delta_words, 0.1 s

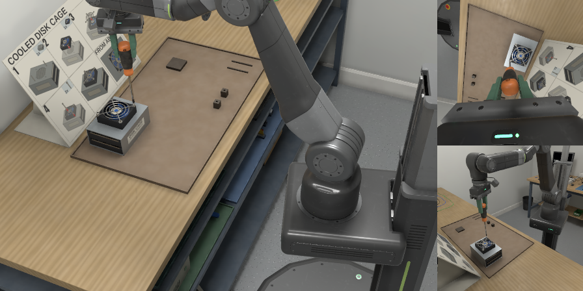R -274 1040 1399, 0 100 0, -100 0 3, 33. Base. Camera 1317, -2 70 71, 100 3 0

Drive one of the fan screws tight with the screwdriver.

R left 1 up 1 ccw 26 close 33 B500500500
